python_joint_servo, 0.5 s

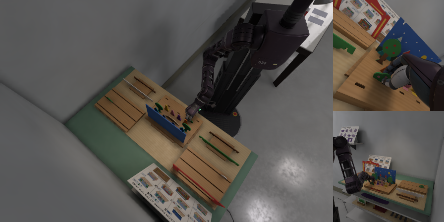R joints -30 17 9 118 -21 -49 55, 334 -338 917, 26 -14 -96, 74 -61 29, 9, tips 12 27 104, 20 48 106, 5 50 105, -9 36 47, -18 35 43. Torso joints 845. Base. Camera 782 -425 1953, -42 -6 -90, -14 99 0
arm.servo_j([-0.518, 0.290, 0.157, 2.061, -0.359, -0.856, 0.966])
arm.gripper.move(0.009)
arm.move_thumb(0.012, 0.027, 0.104)
arm.move_index(0.020, 0.048, 0.106)
arm.move_middle(0.005, 0.050, 0.105)
arm.move_ring(-0.009, 0.036, 0.047)
arm.move_little(-0.018, 0.035, 0.043)
torso.move(0.845)
base.move(0.000, 0.000, 0.000)

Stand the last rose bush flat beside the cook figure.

arm.servo_j([-0.597, 0.315, 0.191, 2.319, -0.289, -1.040, 0.909])
arm.gripper.move(0.016)
arm.move_thumb(0.013, 0.025, 0.104)
arm.move_index(0.020, 0.055, 0.106)
arm.move_middle(0.005, 0.054, 0.105)
arm.move_ring(-0.009, 0.034, 0.052)
arm.move_little(-0.018, 0.033, 0.047)
